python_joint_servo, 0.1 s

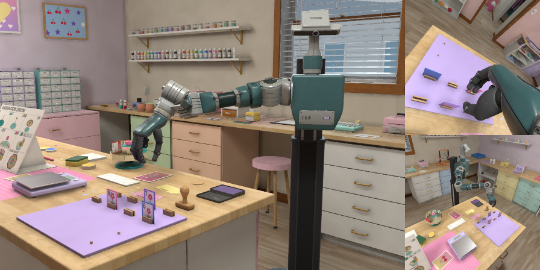R joints 65 68 -52 81 48 -80 52, 591 -518 174, 0 -1 -100, 71 -70 1, 26, tips 15 27 124, 24 67 125, 7 68 125, -10 41 66, -21 39 60. Torso joints 630. Base. Camera 1809 -99 459, -97 -20 -16, -20 98 0
arm.servo_j([1.132, 1.195, -0.903, 1.421, 0.846, -1.393, 0.910])
arm.gripper.move(0.026)
arm.move_thumb(0.015, 0.027, 0.124)
arm.move_index(0.024, 0.067, 0.125)
arm.move_middle(0.007, 0.068, 0.125)
arm.move_ring(-0.010, 0.041, 0.066)
arm.move_little(-0.021, 0.039, 0.060)
torso.move(0.630)
base.move(0.000, 0.000, 0.000)

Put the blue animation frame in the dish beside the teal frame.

arm.servo_j([1.208, 1.011, -0.903, 1.192, 0.824, -1.316, 0.719])
arm.move_little(-0.022, 0.039, 0.059)
